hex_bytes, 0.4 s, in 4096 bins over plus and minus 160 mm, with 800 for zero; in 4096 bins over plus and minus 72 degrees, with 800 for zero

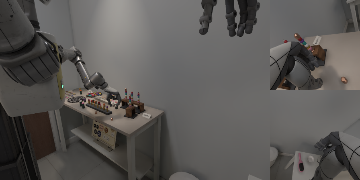R 199 -39 359, 0 100 0, 91 0 42, 104, tips 9 -10 133, 25 112 135, 7 113 135, -11 113 131. L -166 396 1003, 0 100 1, -99 0 -12, 29, tips 15 -28 134, 25 -73 135, 7 -73 135, -11 -44 71. Base. Camera 1298, -1 27 96, 100 2 0

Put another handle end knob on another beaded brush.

8008008008008008000008008008008008008008008008008008008009F6908A9C7FC8058E9B84800800800800800800800800800800800800800800800
